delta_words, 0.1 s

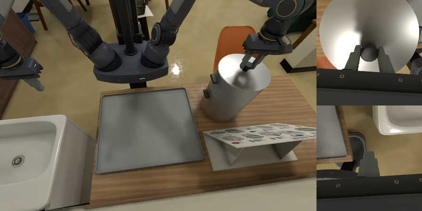R -448 444 338, 0 100 0, -99 0 -11, 0. L 362 417 432, 0 100 0, -100 0 7, 32. Base. Camera 735, 1 86 51, 100 -1 0

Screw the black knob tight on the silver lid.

R right 0 tipaway 0 open 1 L down 1 cw 12 close 8 B500500500
